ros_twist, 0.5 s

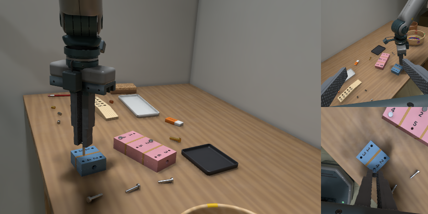R 517 -443 86, -1 0 -100, 0 -100 0, 11. L 602 -125 414, 20 -86 -47, -98 -19 -7, 128. Camera 11 -798 392, 89 32 -34, 36 -93 7

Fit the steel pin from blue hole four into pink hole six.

right_twist: {linear: {x: 0.058, y: -0.080, z: 0.021}, angular: {x: 0.00, y: 0.00, z: 0.00}}
right_gripper: {position: 0.000}
left_twist: {linear: {x: 0.000, y: 0.000, z: 0.000}, angular: {x: 0.00, y: 0.00, z: 0.00}}
left_gripper: {position: 0.128}
